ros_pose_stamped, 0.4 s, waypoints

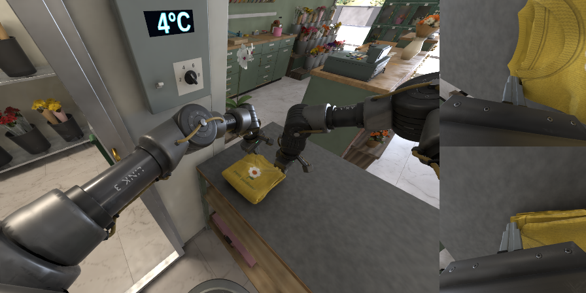R 588 -230 857, 15 -15 -98, -71 68 -21, 0. L 690 -117 858, 23 -32 -92, -67 64 -39, 0. Base. Camera 133 8 1400, 73 7 -68, 10 -100 0
right_pose: {position: {x: 0.5880, y: -0.2299, z: 0.8569}, orientation: {x: -0.390, y: 0.915, z: -0.097, w: 0.040}}
right_gripper: {position: 0.0000}
left_pose: {position: {x: 0.6901, y: -0.1173, z: 0.8578}, orientation: {x: -0.379, y: 0.903, z: -0.196, w: 0.047}}
left_gripper: {position: 0.0000}
base: {forward: 0.0000, left: 0.0000, turn_left: 0.000}

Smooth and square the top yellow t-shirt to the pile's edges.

right_pose: {position: {x: 0.5907, y: -0.2320, z: 0.8567}, orientation: {x: -0.390, y: 0.915, z: -0.097, w: 0.041}}
right_gripper: {position: 0.0010}
left_pose: {position: {x: 0.6929, y: -0.1207, z: 0.8561}, orientation: {x: -0.379, y: 0.901, z: -0.205, w: 0.048}}
left_gripper: {position: 0.0002}
